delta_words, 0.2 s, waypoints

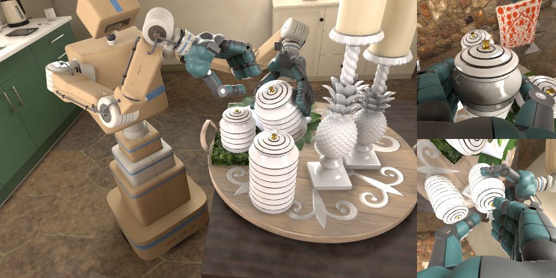R 55 382 770, 75 65 10, 45 -61 65, 27, tips 0 -28 179, 43 25 183, 14 25 183, -14 25 183, -43 25 183. L 178 508 828, -31 60 -74, -85 17 49, 136, tips 0 83 180, 43 -79 183, 14 -79 183, -14 -79 183, -43 -78 183. Camera 802, -6 60 80, 99 10 0

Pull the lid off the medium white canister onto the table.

R right 36 down 5 away 16 tipaway 1 tipright 1 open 2t500499501i500501500m500501500r500501500l500501500 L up 3 away 1 tipaway 0 close 15t500465504i500516502m500517503r500517503l500517503
